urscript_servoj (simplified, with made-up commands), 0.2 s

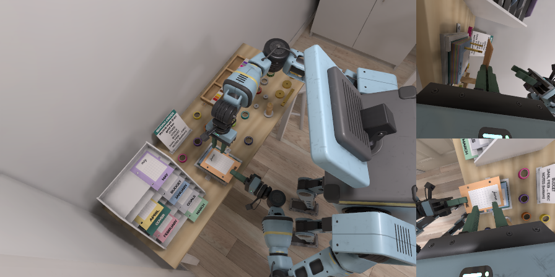R joints 125 24 -95 91 -82 74 2, 545 -41 214, 11 23 -97, 91 -42 0, 30. L joints 61 32 -85 117 126 58 4, 478 14 92, 91 -42 1, 0 2 100, 2. Torso joints 413. Base. Camera 417 404 1224, 16 -42 -89, -98 -18 -9
right: servoj([2.1898, 0.4180, -1.6499, 1.5905, -1.4285, 1.2998, 0.0321])
right: rq_move(186)
left: servoj([1.0732, 0.5628, -1.4894, 2.0365, 2.1955, 1.0209, 0.0685])
left: rq_move(250)
set_torso([0.413])
set_base([0.000, 0.000, 0.0000])

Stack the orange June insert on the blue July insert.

right: servoj([2.1901, 0.4179, -1.6497, 1.5913, -1.4287, 1.2995, 0.0330])
left: servoj([1.0954, 0.4819, -1.4711, 1.9521, 2.2263, 1.0005, 0.0547])
left: rq_move(248)
set_base([0.000, 0.000, -0.0001])
